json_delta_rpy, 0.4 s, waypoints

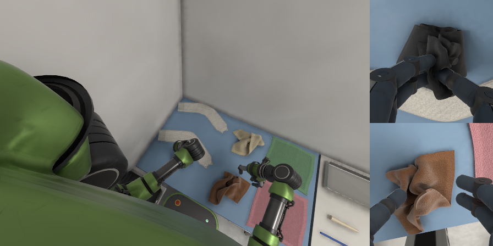R 389 -160 933, 0 0 -100, -17 -98 0, 58, tips 0 -38 145, 12 37 146, -12 37 146. L 338 189 883, 0 1 -100, 15 99 1, 0, tips 0 11 144, 12 -4 146, -12 -5 146. Base. Head 29 60. Camera 91 32 1757, 44 24 -86, 48 -88 0

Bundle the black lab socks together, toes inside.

{"right": {"position": {"x": 0.0, "y": 0.2, "z": 0.0}, "thumb": {"thumb_x": 0.0, "thumb_y": -0.3, "thumb_z": 0.0}, "index": {"index_x": 0.0, "index_y": 0.7, "index_z": -0.1}, "middle": {"middle_x": 0.0, "middle_y": 0.8, "middle_z": -0.2}}, "left": {"position": {"x": -7.1, "y": -30.4, "z": -32.2}, "rotation": {"roll": -0.3, "pitch": 0.1, "yaw": -5.3}, "thumb": {"thumb_x": 0.0, "thumb_y": -30.0, "thumb_z": -18.3}, "index": {"index_x": 0.0, "index_y": 23.7, "index_z": -14.2}, "middle": {"middle_x": 0.0, "middle_y": 24.4, "middle_z": -14.4}}, "base": {"forward": 0.1, "left": 0.0, "turn_left": 0.0}}
